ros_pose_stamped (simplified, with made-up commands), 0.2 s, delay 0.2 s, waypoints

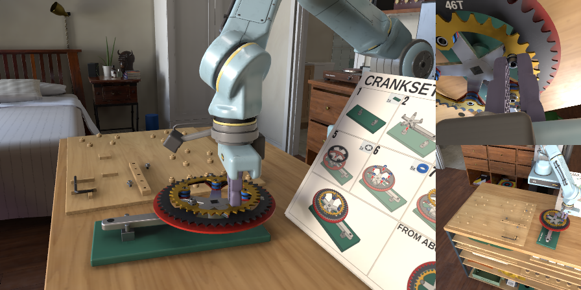R 610 234 920, -1 1 -100, 21 98 0, 9. Base. Camera 822 714 1156, -34 -89 -29, -93 35 1
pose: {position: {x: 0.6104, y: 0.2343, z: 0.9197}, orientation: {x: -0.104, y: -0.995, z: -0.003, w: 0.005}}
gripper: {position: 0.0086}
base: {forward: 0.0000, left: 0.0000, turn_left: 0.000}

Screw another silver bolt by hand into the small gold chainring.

pose: {position: {x: 0.6067, y: 0.2357, z: 0.9197}, orientation: {x: -0.510, y: -0.860, z: -0.004, w: 0.001}}
gripper: {position: 0.0069}
base: {forward: 0.0000, left: -0.0006, turn_left: 0.000}
